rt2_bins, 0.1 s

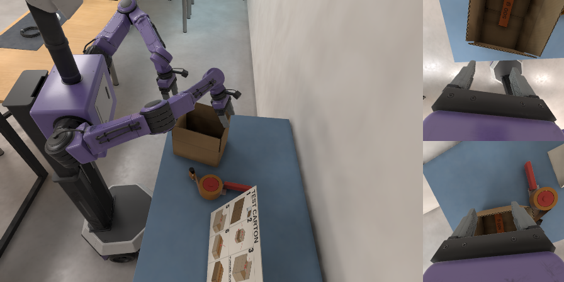R 634 24 262, 38 -18 -91, -42 -91 0, 76. L 380 167 270, 15 -7 -99, -38 -93 1, 76. Base. Camera 415 -776 1054, 12 64 -76, 99 -11 6

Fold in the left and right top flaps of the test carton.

0 130 127 127 128 128 128 49 127 127 126 129 129 126 48 128 128 128
